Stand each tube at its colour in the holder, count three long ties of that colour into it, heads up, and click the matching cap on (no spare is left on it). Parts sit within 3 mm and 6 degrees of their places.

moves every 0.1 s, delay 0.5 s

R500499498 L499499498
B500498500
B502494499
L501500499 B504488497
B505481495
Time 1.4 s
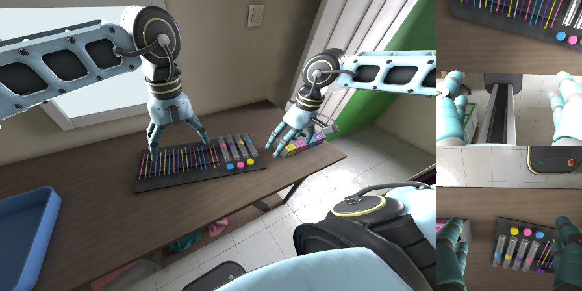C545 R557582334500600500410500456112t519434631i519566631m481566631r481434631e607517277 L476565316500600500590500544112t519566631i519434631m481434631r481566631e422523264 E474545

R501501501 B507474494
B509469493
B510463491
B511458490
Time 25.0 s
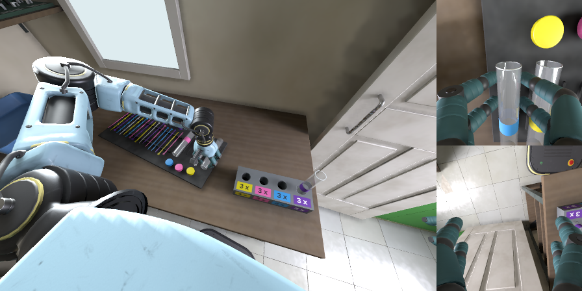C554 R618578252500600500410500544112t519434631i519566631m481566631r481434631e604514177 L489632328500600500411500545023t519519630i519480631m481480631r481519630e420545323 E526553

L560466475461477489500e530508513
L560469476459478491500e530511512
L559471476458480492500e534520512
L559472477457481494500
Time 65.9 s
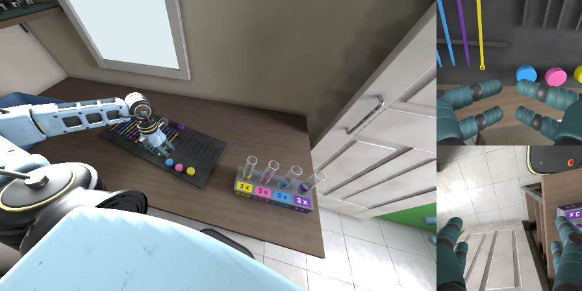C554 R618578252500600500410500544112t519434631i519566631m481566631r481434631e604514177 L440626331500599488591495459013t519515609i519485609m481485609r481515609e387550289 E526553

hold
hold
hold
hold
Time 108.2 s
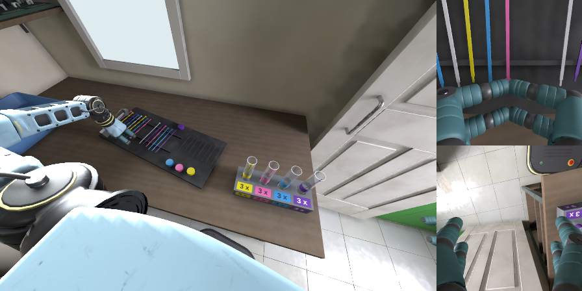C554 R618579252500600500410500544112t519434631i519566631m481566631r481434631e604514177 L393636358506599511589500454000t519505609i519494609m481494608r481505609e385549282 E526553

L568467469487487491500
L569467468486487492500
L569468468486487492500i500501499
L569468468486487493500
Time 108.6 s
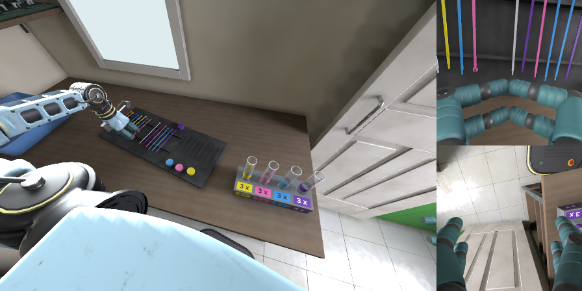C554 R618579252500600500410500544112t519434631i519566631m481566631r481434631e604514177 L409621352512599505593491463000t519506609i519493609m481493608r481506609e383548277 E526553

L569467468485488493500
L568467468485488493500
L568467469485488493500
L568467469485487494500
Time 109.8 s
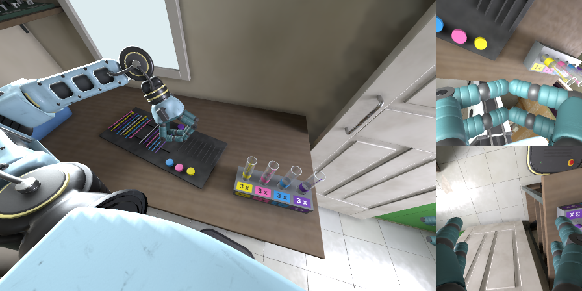C554 R618579252500600500410500544112t519434631i519566631m481566631r481434631e604514177 L479587320538588472592466519000t519507608i519493608m481493608r481506609e392550298 E526553

L569464471480489497500
L569465471480489497500m500502499
L569466471479489498500e559489521
L570469472478489498500
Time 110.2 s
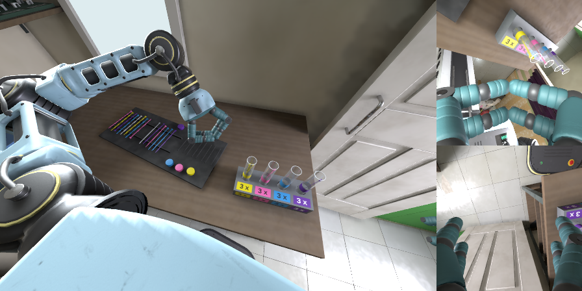C554 R618579252500600500410500544112t519434631i519566631m481566631r481434631e604514177 L502575310546580461587469538000t519506609i519493608m481493608r481506609e405549313 E526553

L569473474477490499500
L560487480478491499500
L547500487482492499500
L528509494488494499500
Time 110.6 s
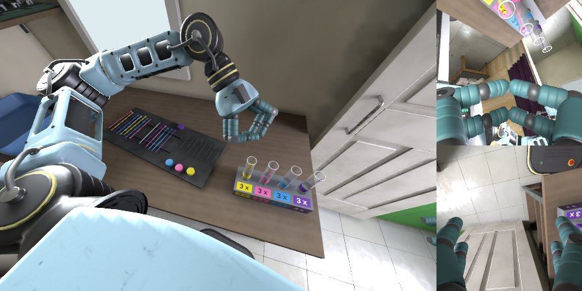C554 R618579252500600500410500544112t519434631i519566631m481566631r481434631e604514177 L526563300553569451581477554000t519506609i519493608m481493608r481506609e424547325 E526553

L512510499493496499500
L502507500
hold
hold
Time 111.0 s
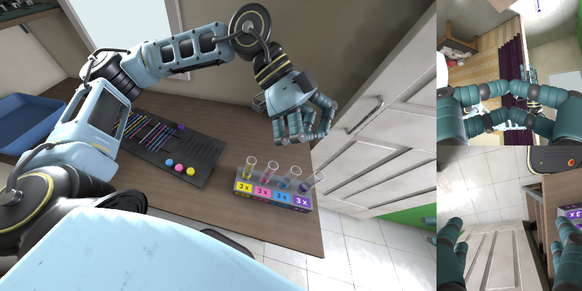C554 R618579252500600500410500544112t519434631i519566631m481566631r481434631e603514177 L549554292558556441574493567000t519506609i519493608m481493608r481506609e443545330 E526553

L499500500
hold
hold
Lt500498499
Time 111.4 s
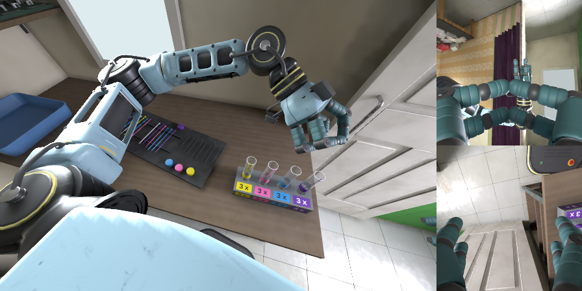C554 R617579252500600500410500544112t519434631i519566631m481566631r481434631e603514177 L557557290562549438571500571000t519506609i519493608m481493608r481506609e448548330 E526553

hold
L497500500
hold
Lt500499499
hold
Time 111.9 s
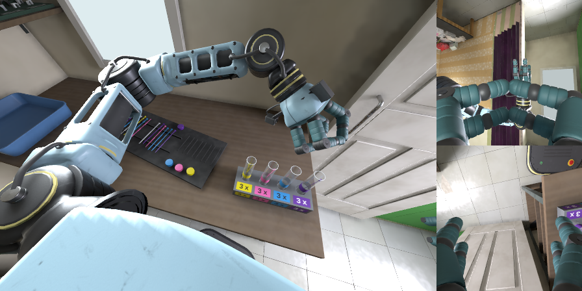C554 R618579252500600500410500544112t519434631i519566631m481566631r481434631e603514177 L557557290562548438570500571000t519506609i519493608m481493608r481506609e448548330 E526553

hold
L499495499
L496493500501501500500
L482496505505502499500
L465504511511504499500
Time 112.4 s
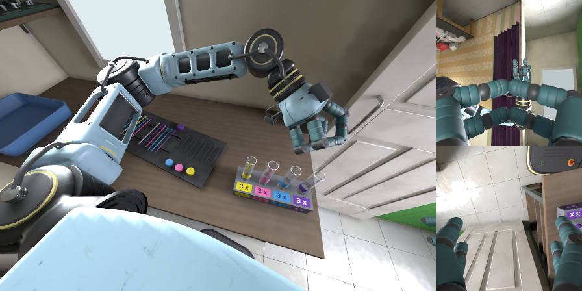C554 R618579252500600500410500544112t519434631i519566631m481566631r481434631e603514177 L556557291562548438570500571000t519506608i519493608m481493608r481506609e448549330 E526553

L449515518515505499500m500501499
L440525521518507500500t500500499i500501499
L436531523519508500500t500502500i500499500m500499500r500501500
L435535523519509501500t500507500i500494500m500494500r500506500
L435535524519510501500t500509501i500491501m500492501r500509501
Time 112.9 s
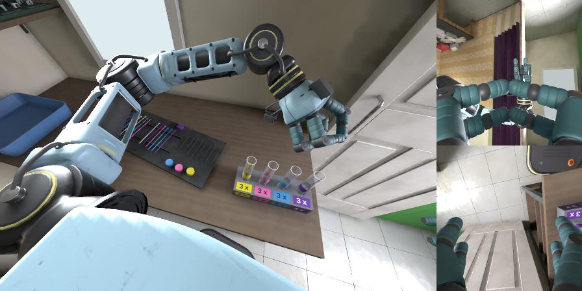C554 R618579252500600500410500544112t519434631i519566631m481566631r481434631e603514177 L555556291562549439571499570000t519506608i519493608m481493608r481506609e446548330 E526553

L435536524519510502500e448504474
L435535524519511503500r500505500e451501471
L435535524518511503500i500498500e456499468
L435534525518511503500
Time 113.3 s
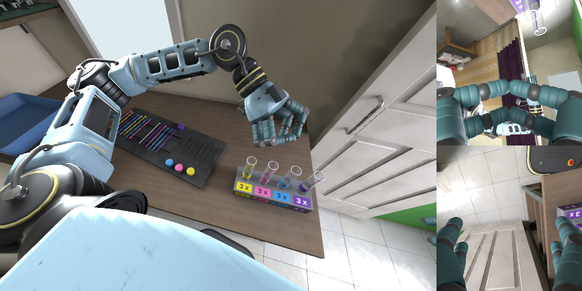C554 R618579252500600500410500544112t519434631i519566631m481566631r481434631e604514177 L537563298559560445575485564000t519507608i519493608m481493608r481506609e430550327 E526553

L434534526517511503500
L434534526517512504500t500499500i500501500
L434534525517512505500
L434533525517512505500r500499500
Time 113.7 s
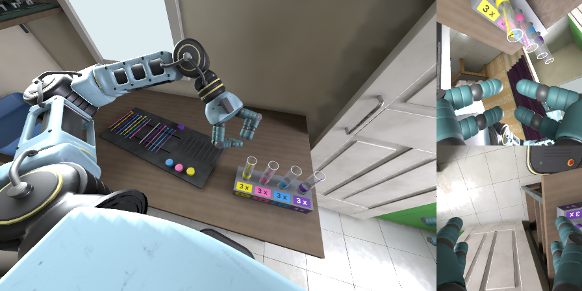C554 R618579252500600500410500544112t519434631i519566631m481566631r481434631e604514177 L515575307553571454581472551014t519515609i519485609m481486609r481514609e411552318 E526553

L434532525516512505500
L434531526516512505500
L433531527515513506500
L433531527515513507500
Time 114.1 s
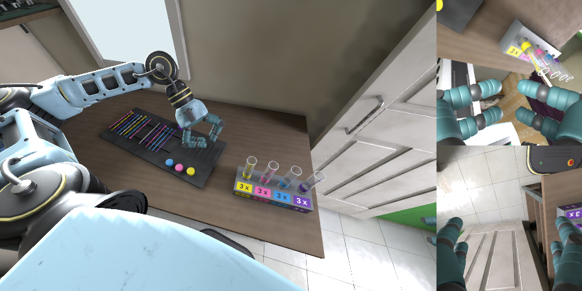C554 R618579252500600500410500544112t519434631i519566631m481566631r481434631e604514177 L492587316546581463587465534015t519516609i519484609m481485609r481515609e397551306 E526553

L433530527515513507500e490496475
L433529527515513507500e491497476
L433528526514513507500
L432528527514513508500
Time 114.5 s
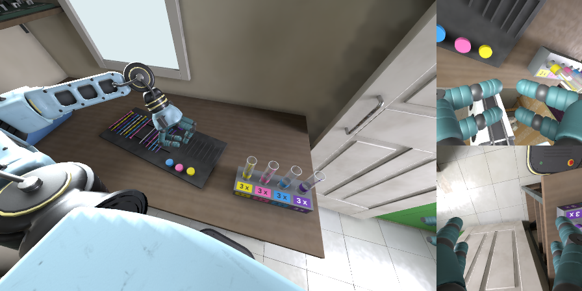C554 R618579252500600500410500544112t519434631i519566631m481566631r481434631e604514177 L470599325539588473592464515013t519515609i519485609m481485609r481514609e389550293 E526553

L432528527513513508500
L432527527513513509500
L432526527513514509500
L432526527513514510500e499503498
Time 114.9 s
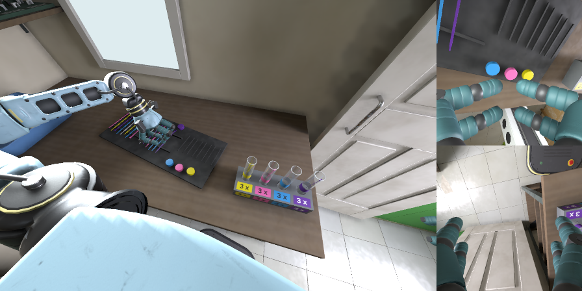C554 R618579252500600500410500544112t519434631i519566631m481566631r481434631e604514177 L450608334531594483595469497013t519515609i519485609m481485609r481514609e385548283 E526553

L433525527512513510500
L440523524511512509500
L450520520509510508500
L466514513507507506500
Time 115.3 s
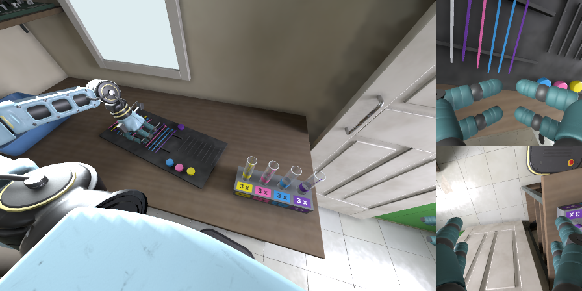C554 R618579252500600500410500544112t519434631i519566631m481566631r481434631e604514177 L424619345520598495595479476013t519515609i519485609m481485609r481514609e384547280 E526553

L480509508
L491504503
hold
hold
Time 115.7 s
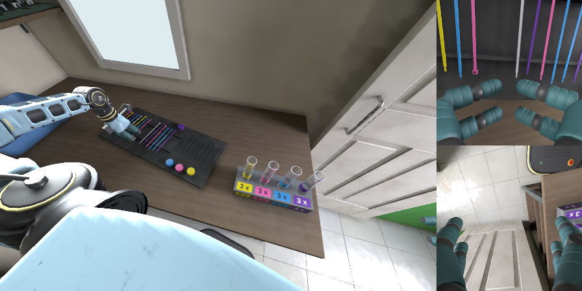C554 R618579252500600500410500544112t519434631i519566631m481566631r481434631e604514177 L402628354511599505591492460013t519515609i519485609m481485609r481514609e384548280 E526553

hold
hold
hold
L501499499
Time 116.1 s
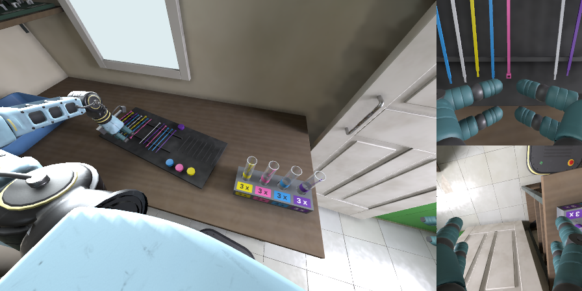C554 R618579252500600500410500544112t519434631i519566631m481566631r481434631e604514177 L393632358507599510589499454013t519515609i519485609m481485609r481514609e385548282 E526553

hold
hold
L501499499
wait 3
L500503498
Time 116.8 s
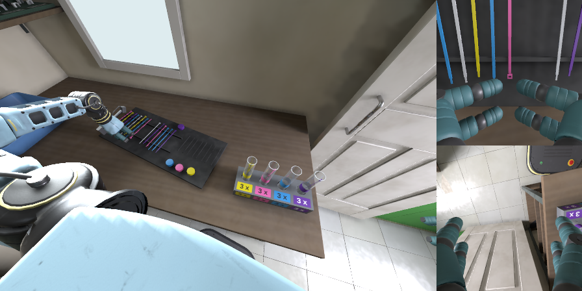C554 R618579252500600500410500544112t519434631i519566631m481566631r481434631e604514177 L393632358506599511589499454013t519515609i519485609m481485609r481514609e385548282 E526553

L500508498501500501500
L500513498
L500516499
L501514500500499500500
L501509500
L500504500
Lt500495500i500505500m500505500r500495500
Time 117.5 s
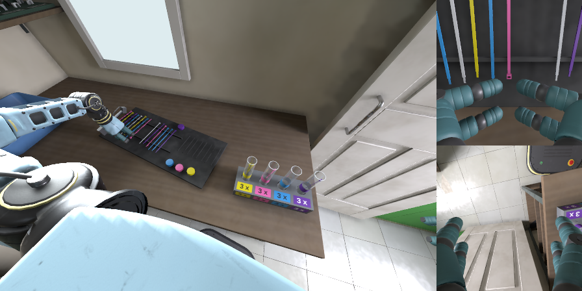C554 R618579252500600500410500544112t519434631i519566631m481566631r481434631e604514177 L393633358506599511589500454013t519515609i519485609m481485609r481514609e385548282 E526553

hold
L501499500t500495500i500505500m500505500
Lt500495500i500505500m500505500r500495500
Lt500495500i500505500m500505500r500495500
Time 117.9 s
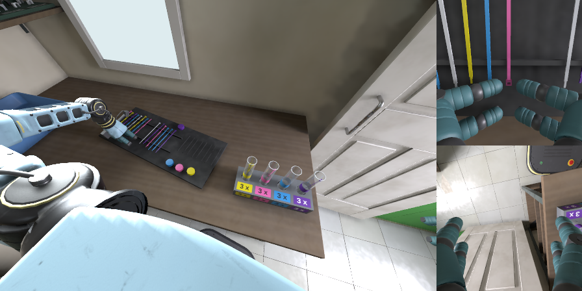C554 R618579252500600500410500544112t519434631i519566631m481566631r481434631e604514177 L393638358505599511589500455013t519515609i519485609m481485609r481514609e385549284 E526553

Lt500495500i500505500m500505500r500495500
Lt500499499i500502499m500502499r500499499
Lt500497497i500505496m500505496r500496497
Lt500495496i500508494m500508494r500493495
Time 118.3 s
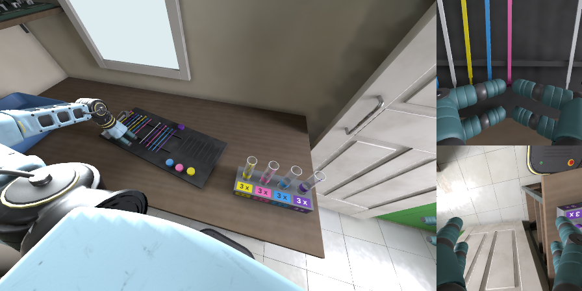C554 R618579252500600500410500544112t519434631i519566631m481566631r481434631e604514177 L393639358505599511589500455006t519511609i519489609m481488609r481511609e385549284 E526553

L500495499t500494496i500509494m500509494r500492495
L501489499m500508495r500492495
L507476496499499499500i500509493
L517464491498497498500
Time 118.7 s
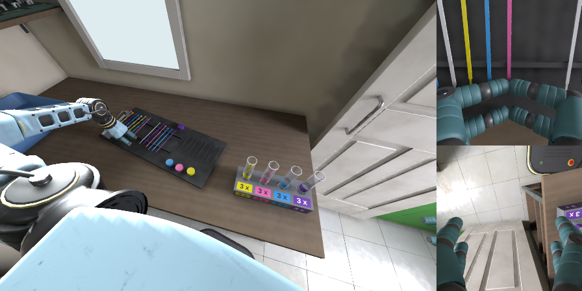C554 R618579252500600500410500544112t519434631i519566631m481566631r481434631e604514177 L393639359505599511589500455000t519506610i519493610m481493610r481506609e385549284 E526553

L534458483495493495500
L551459476492490493500e496496485
L562463471490488492500e498498491
L566465470489488492500e499501496
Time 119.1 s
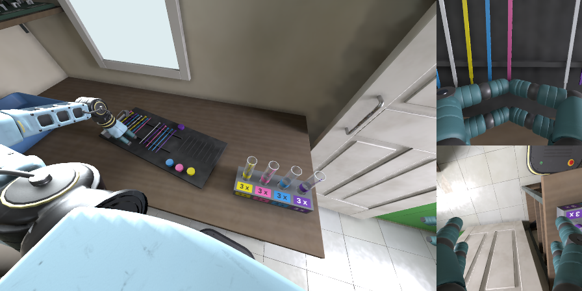C554 R618579252500600500410500544112t519434631i519566631m481566631r481434631e604514177 L393637358505599511589500455000t519506609i519493610m481495609r481505608e385549284 E526553

L567467469488487491500
L568467469487487491500
L568468468486487492500
L568467468486487492500
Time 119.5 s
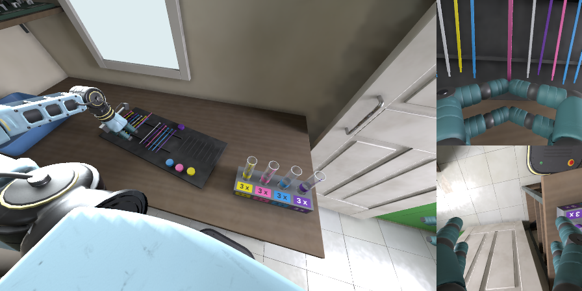C554 R618579252500600500410500544112t519434631i519566631m481566631r481434631e604514177 L401626355508599508591496459000t519506609i519493610m481494609r481505608e384546279 E526553

L569467468486487492500
L569467468486487492500
L569468468485488493500
L568467468485488494500
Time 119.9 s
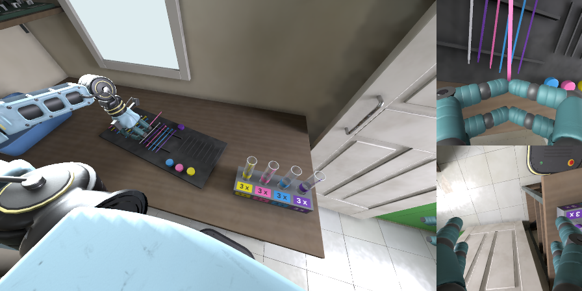C554 R618579252500600500410500544112t519434631i519566631m481566631r481434631e604514177 L426613344518598497596482477000t519506609i519493610m481494609r481505608e383546277 E526553

L568467468485488494500
L568466468484488494500
L568466468484488494500
L568465469483488495500
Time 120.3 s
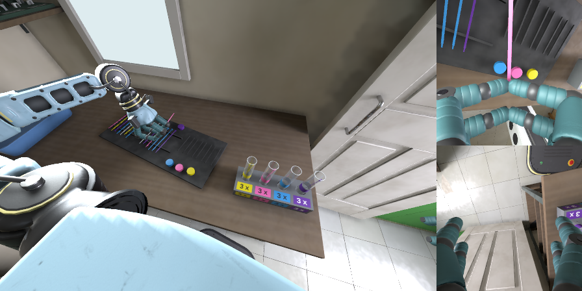C554 R618579252500600500410500544112t519434631i519566631m481566631r481434631e604514177 L450602333527595486596472495000t519506609i519493610m481494609r481505608e385547283 E526553

Re500500501 L568465469483488495500e534502543
L568465469482488495500
L568465470482488496500
L568465470482488496500
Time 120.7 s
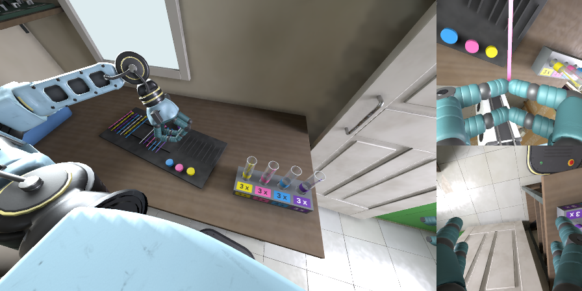C554 R618579252500600500410500544112t519434631i519566631m481566631r481434631e604514177 L473591323535590475593467514000t519506609i519493610m481494609r481505608e390549295 E526553

L568465470481489497500
L568465470480489497500
L568465471480489497500e556490525
L569466471479489497500
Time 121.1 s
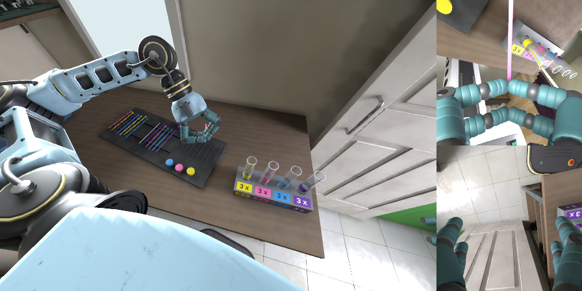C554 R618579252500600500410500544112t519434631i519566631m481566631r481434631e604514177 L497579312544582464589468533000t519506609i519493610m481494609r481505608e401551310 E526553

L569468472478489498500
L568473474477490499500t500495497i500510492
L560486480479491499500
L547500487482492499500
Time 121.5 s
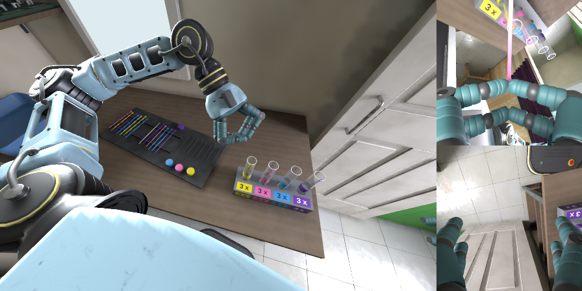C554 R618579252500600500410500544112t519434631i519566631m481566631r481434631e604514177 L520567302551573454583475551000t519506609i519493610m481494609r481505608e419549323 E526553

L528509494487494499500
L512510499
L502507501
L499503500
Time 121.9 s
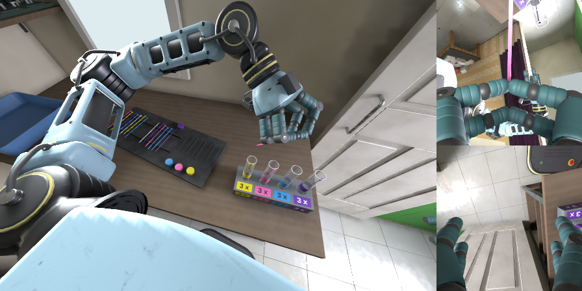C554 R618578252500600500410500544112t519434631i519566631m481566631r481434631e603514177 L544555293557559444575489565000t519506609i519493610m481494609r481505608e439545329 E526553

hold
hold
hold
hold
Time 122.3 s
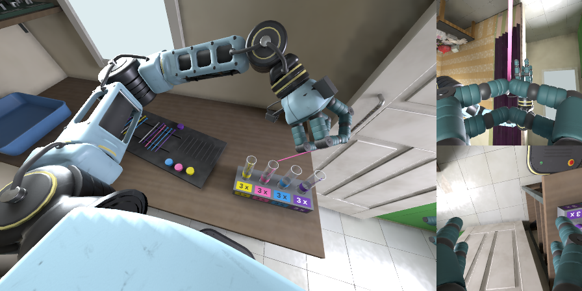C554 R617578252500600500410500544112t519434631i519566631m481566631r481434631e603514177 L556556290561550438571500570000t519506609i519493610m481494609r481505608e448548330 E526553

hold
hold
L497500500
hold
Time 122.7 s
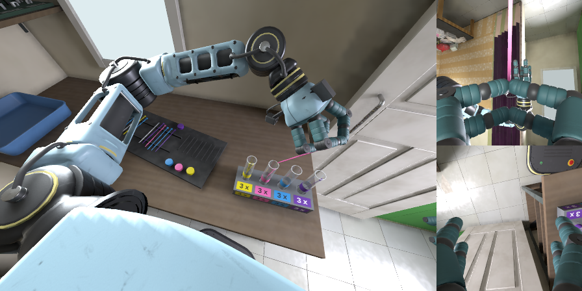C554 R618578252500600500410500544112t519434631i519566631m481566631r481434631e603514177 L557557290562549438570500571000t519506609i519493610m481494609r481505608e448549330 E526553

hold
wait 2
L499502500
L499507501
L496517504
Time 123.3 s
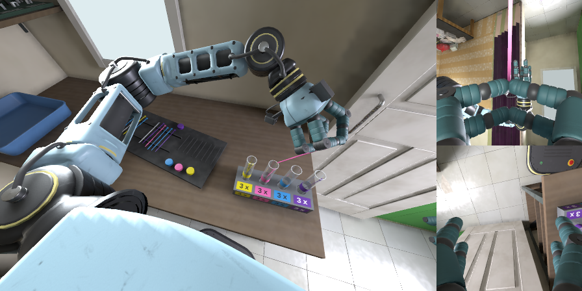C554 R618578252500600500410500544112t519434631i519566631m481566631r481434631e603514177 L556557290562549439570500571000t519506609i519493610m481494609r481505608e448549330 E526553

L493527508
L488532513
L483533516499500500500
L480532518
L479532518499500501500
L482535516499500502500
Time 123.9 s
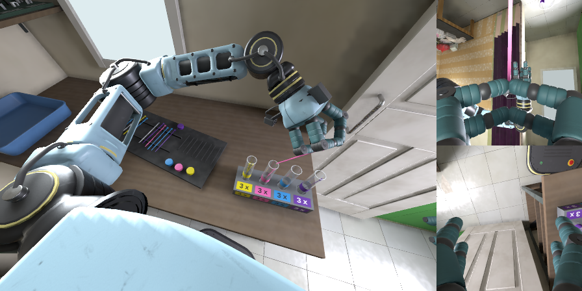C554 R618578252500600500410500544112t519434631i519566631m481566631r481434631e603514177 L556559291562549438570500571000t519506609i519493610m481494609r481505608e448550330 E526553

L486538513499500502500
L489540510498500502500
L492539507498500502500
L494531505499500502500
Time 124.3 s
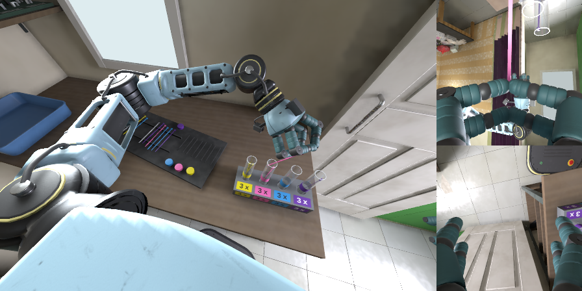C554 R618578252500600500410500544112t519434631i519566631m481566631r481434631e603514177 L552570296562548438570501571000t519506609i519493610m481494609r481505608e442557330 E526553

L496521503
L497511501
hold
hold
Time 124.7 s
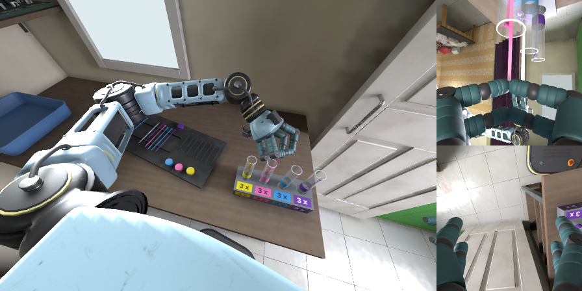C554 R618578252500600500410500544112t519434631i519566631m481566631r481434631e603514177 L547583301561548437570503571000t519506610i519493610m481494609r481505608e437563328 E526553

hold
hold
hold
L499498499t500497498i500505496m500504497r500496497
